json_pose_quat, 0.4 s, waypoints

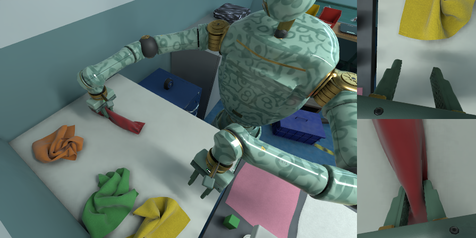R 635 -422 800, -1 0 -100, 97 24 -1, 21. L 607 102 872, 42 -2 -91, -2 -100 1, 43. Base. Camera 761 140 1405, -45 -41 -79, -71 71 4
{"right": {"position": [0.635, -0.422, 0.800], "rotation": [0.003, -0.617, -0.787, 0.004], "gripper": 0.021}, "left": {"position": [0.607, 0.102, 0.872], "rotation": [0.006, 0.976, -0.009, 0.216], "gripper": 0.043}, "base": [0.000, 0.000, 0.000]}

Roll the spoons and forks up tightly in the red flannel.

{"right": {"position": [0.635, -0.421, 0.800], "gripper": 0.016}}
